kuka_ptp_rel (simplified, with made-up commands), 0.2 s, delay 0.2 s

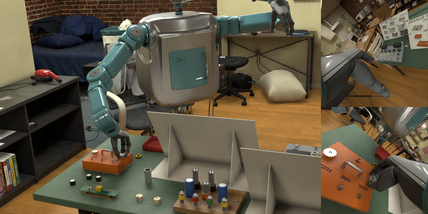R joints 43 52 -43 51 93 -100 -135, 373 -458 61, 0 1 -100, -55 84 1, 17, tips 17 31 124, 24 62 125, 6 62 125. L joints 94 66 -46 119 82 -105 47, 415 314 493, 0 0 -100, -100 0 0, 96, tips 15 12 123, 21 -106 124, 4 -106 125. Torso joints 388. Base. Camera 1996 -953 807, -88 37 -31, 41 91 -6

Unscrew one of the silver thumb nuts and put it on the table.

R: PTP_REL {A1 -0.83, A2 0.98, A3 0.87, A4 1.62, A5 0.99, A6 0.50, A7 2.14}
R: GRIP(19.2)
R: SET_thumb({thumb_x 0.4, thumb_y -4.3, thumb_z 0.7})
R: SET_index({index_x 0.5, index_y 1.5, index_z 0.0})
R: SET_middle({middle_x 0.0, middle_y 2.3, middle_z 0.7})
L: PTP_REL {A1 0.03, A2 -0.06, A3 -0.02, A4 0.00, A5 -0.02, A6 -0.04, A7 0.04}
